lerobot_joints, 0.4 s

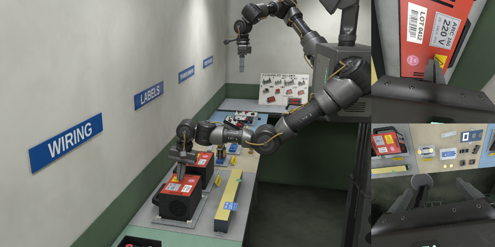R joints -30 139 43 113 -73 38 150, 451 -356 1359, 0 0 -100, 0 -100 0, 110. L joints 45 -6 -6 53 5 -91 85, 694 179 982, 13 -2 -99, 98 -13 13, 3. Torso joints 929. Base. Camera 479 1523 1612, 13 -95 -28, -99 -14 -1
{"right_j1.pos": -30.1, "right_j2.pos": 139.5, "right_j3.pos": 43.4, "right_j4.pos": 112.7, "right_j5.pos": -72.7, "right_j6.pos": 38.0, "right_j7.pos": 149.7, "right_grip.pos": 100, "left_j1.pos": 45.2, "left_j2.pos": -5.6, "left_j3.pos": -6.1, "left_j4.pos": 53.5, "left_j5.pos": 5.3, "left_j6.pos": -91.4, "left_j7.pos": 85.4, "left_grip.pos": 2, "t1.pos": 928.6, "forward.pos": 0.0, "left.pos": 0.0, "turn_left.pos": 0.0}

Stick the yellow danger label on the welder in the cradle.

{"right_j1.pos": -30.1, "right_j2.pos": 139.5, "right_j3.pos": 43.4, "right_j4.pos": 112.6, "right_j5.pos": -72.7, "right_j6.pos": 38.0, "right_j7.pos": 149.7, "right_grip.pos": 100, "left_j1.pos": 45.4, "left_j2.pos": -5.6, "left_j3.pos": -5.9, "left_j4.pos": 53.0, "left_j5.pos": 5.3, "left_j6.pos": -91.7, "left_j7.pos": 85.3, "left_grip.pos": 17, "t1.pos": 928.7, "forward.pos": 0.0, "left.pos": 0.0, "turn_left.pos": 0.0}
